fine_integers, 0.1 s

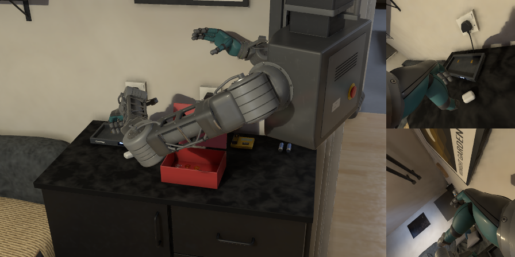R 473 -160 435, 27 96 5, 85 -26 45, 93, tips 15 -7 124, 21 100 126, 4 101 125, -12 101 122. L 684 62 110, 8 -3 -100, -96 28 -8, 54, tips 15 -12 124, 21 -81 125, 4 -81 125, -12 -82 122. Base. Camera -494 1171 948, 54 -70 -46, -80 -60 -3
47328,-15955,43522,-11693,-14239,-17645,9251,1511,-714,12413,2106,10005,12552,400,10068,12527,-1248,10070,12166,68353,6211,11039,-18586,24743,-1058,5391,1509,-1222,12431,2098,-8126,12537,406,-8099,12508,-1243,-8197,12160,0,0,0

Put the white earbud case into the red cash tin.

47323,-15968,43505,-11693,-14240,-17645,9181,1510,-712,12414,2105,9961,12529,399,10051,12528,-1252,10053,12169,68447,5153,7339,-18692,24658,-1056,5429,1520,-1193,12433,2094,-8141,12538,409,-8114,12512,-1246,-8181,12158,-17,-7,1
